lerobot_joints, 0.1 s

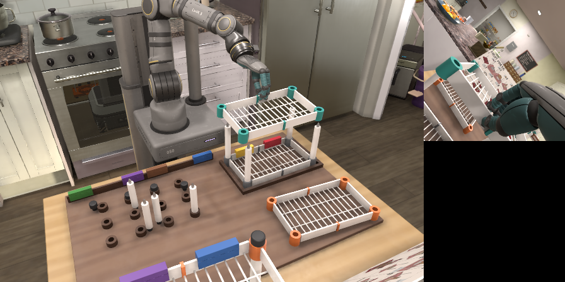R joints 8 -24 33 121 -25 30 38, 436 154 227, 36 -8 -93, 93 9 36, 0, tips 16 37 104, 23 47 106, 6 47 106. Torso joints 472. Base. Camera 1136 -308 663, -75 33 -57, 43 90 -3
{"j1.pos": 7.5, "j2.pos": -24.5, "j3.pos": 32.6, "j4.pos": 120.7, "j5.pos": -25.0, "j6.pos": 29.7, "j7.pos": 38.3, "grip.pos": 0, "thumb_x.pos": 15.7, "thumb_y.pos": 36.5, "thumb_z.pos": 104.3, "index_x.pos": 22.8, "index_y.pos": 47.3, "index_z.pos": 106.1, "middle_x.pos": 5.6, "middle_y.pos": 46.6, "middle_z.pos": 105.5, "t1.pos": 472.0, "forward.pos": 0.0, "left.pos": 0.0, "turn_left.pos": 0.0}

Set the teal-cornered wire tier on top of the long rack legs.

{"j1.pos": 12.9, "j2.pos": -31.2, "j3.pos": 43.4, "j4.pos": 127.1, "j5.pos": -29.1, "j6.pos": 25.7, "j7.pos": 50.2, "grip.pos": 0, "thumb_x.pos": 22.3, "thumb_y.pos": 63.0, "thumb_z.pos": 90.1, "index_x.pos": 15.9, "index_y.pos": 29.3, "index_z.pos": 97.9, "middle_x.pos": 3.8, "middle_y.pos": 29.1, "middle_z.pos": 93.7, "t1.pos": 472.1, "forward.pos": 0.0, "left.pos": 0.1, "turn_left.pos": 0.0}
